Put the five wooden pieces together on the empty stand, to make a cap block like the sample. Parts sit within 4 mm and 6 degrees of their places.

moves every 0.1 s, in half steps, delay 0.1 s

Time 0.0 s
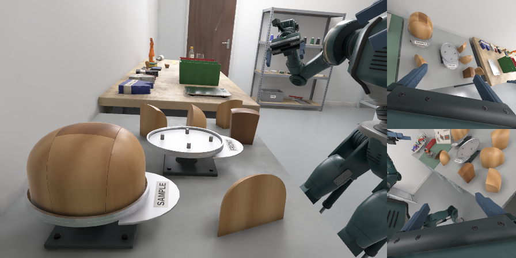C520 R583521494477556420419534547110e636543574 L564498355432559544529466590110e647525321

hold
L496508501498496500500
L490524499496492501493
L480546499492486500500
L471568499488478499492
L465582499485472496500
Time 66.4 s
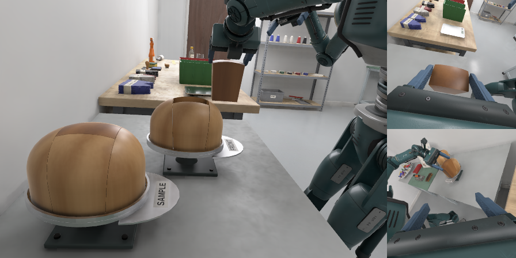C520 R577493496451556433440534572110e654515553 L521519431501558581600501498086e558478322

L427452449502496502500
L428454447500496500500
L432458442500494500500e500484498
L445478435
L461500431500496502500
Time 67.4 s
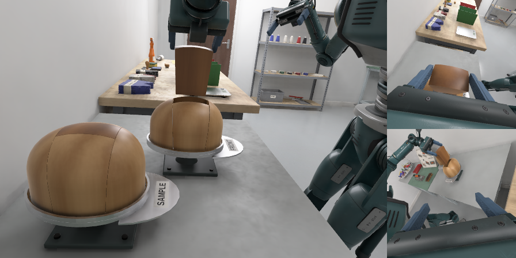C520 R577493496451556433440534572110e654515553 L498511405496558582600501505086e563477317

L502506496
hold
L500500498
hold
hold
L500514502498500500500
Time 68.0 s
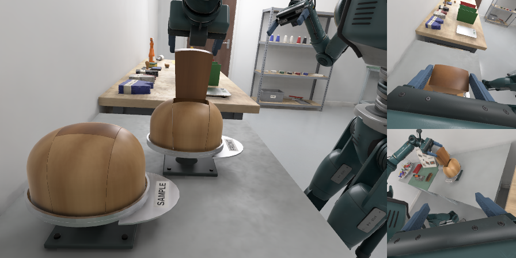C520 R577493496451556433440534572110e654515553 L498513404496558582600501505086e563478317

L500534502
L498550502
L498558500
L500562500
L502560500
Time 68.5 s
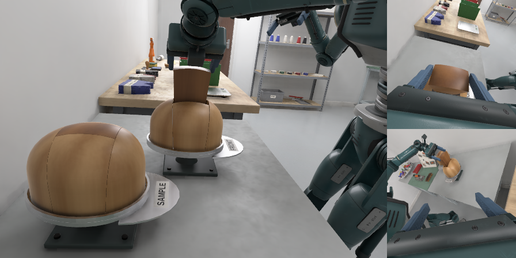C520 R577493496451556433440534572110e654515553 L498525404496558581600501504086e562481318

L500552500
L500546498
L500536500
L500526500
L500518500
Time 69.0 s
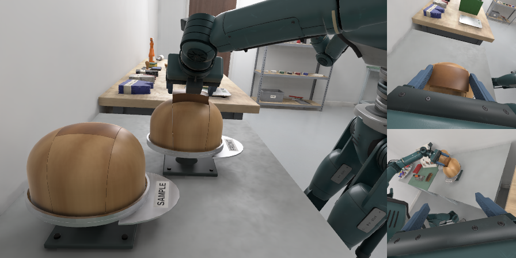C520 R577493496451556433440534572110e654515553 L498538405496558581600501504086e561486319

L500514498
L500510498
L500504498498498500500
Le498494500
hold
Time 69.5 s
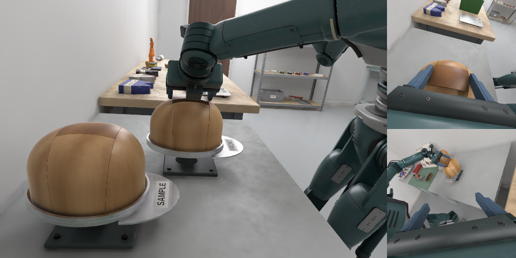C520 R577493496451556433440534572110e654515553 L498540405496558581600500505086e561487320

hold
L500504500498500500518
hold
hold
hold
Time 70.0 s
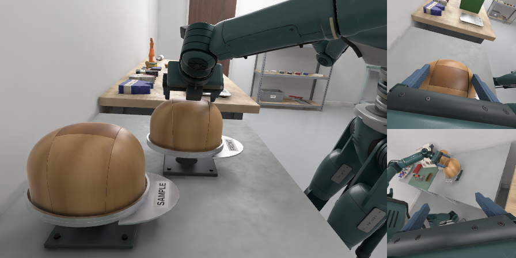C520 R577493496451556433440534572110e654515553 L498541404496559581600500505100e561486320

L500496498
L499486490
L502474480
L510464461
L521458444
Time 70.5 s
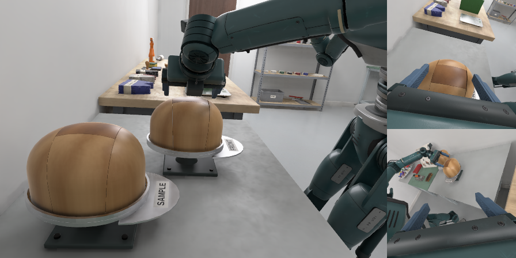C520 R577493496451556433440534572110e654515553 L498538402496559581600501505104e562485319

L535464428
L547474423
L552478419
L553480421
L551482423500502500500
